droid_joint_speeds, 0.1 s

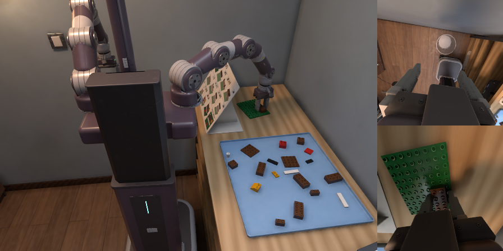R joints 54 75 7 58 0 40 -72, 362 -610 24, 0 0 -100, 30 -96 0, 40. L joints 5 35 10 98 0 37 -5, 477 226 196, 0 0 -100, 0 -100 0, 94. Torso joints 797. Base. Camera -872 -178 886, 79 -1 -62, -4 -100 -4

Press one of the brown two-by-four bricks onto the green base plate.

[0.00, -0.03, 0.02, 0.05, 0.01, -0.04, 0.00, 0.52, 0.00, -0.01, 0.01, 0.02, 0.00, -0.02, 0.00, 0.00, 0.002, 0.000, 0.000, 0.00]
